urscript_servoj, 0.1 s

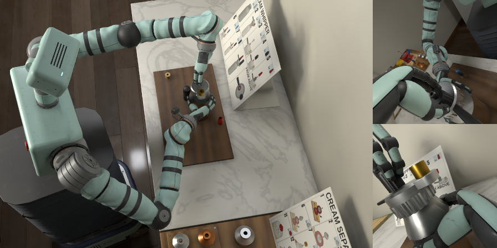R joints 44 42 -42 112 14 -39 141, 574 -32 133, 30 92 -24, 95 -31 0, 74, tips 13 -3 104, 18 83 105, 4 83 106. L joints 103 16 -41 30 149 -131 -34, 581 -14 235, -2 -1 -100, 55 83 -2, 25, tips 14 -20 105, 20 -59 106, 5 -57 105. Torso joints 183. Base. Camera 235 -810 1469, 16 45 -88, 92 -38 -3
servoj([0.7631, 0.7363, -0.7355, 1.9488, 0.2377, -0.6793, 2.4627]) # right
rq_move(22) # right
set_thumb([0.013, -0.003, 0.104]) # right
set_index([0.018, 0.083, 0.105]) # right
set_middle([0.004, 0.083, 0.106]) # right
servoj([1.7955, 0.2824, -0.7239, 0.5253, 2.6034, -2.2906, -0.5962]) # left
rq_move(175) # left
set_thumb([0.014, -0.020, 0.105]) # left
set_index([0.020, -0.059, 0.106]) # left
set_middle([0.005, -0.057, 0.105]) # left
set_torso([0.183])
set_base([0.000, 0.000, 0.0000])

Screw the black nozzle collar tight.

servoj([0.7636, 0.7349, -0.7361, 1.9477, 0.2367, -0.6798, 2.4622]) # right
rq_move(69) # right
set_thumb([0.015, 0.037, 0.101]) # right
set_index([0.017, 0.054, 0.105]) # right
set_middle([0.004, 0.069, 0.105]) # right
servoj([1.6891, 0.4045, -0.7346, 0.8412, 2.4554, -2.0311, -0.4167]) # left
rq_move(149) # left
set_thumb([0.014, -0.016, 0.105]) # left
set_index([0.020, -0.062, 0.106]) # left
set_middle([0.005, -0.062, 0.105]) # left
set_base([0.000, 0.000, 0.0005])
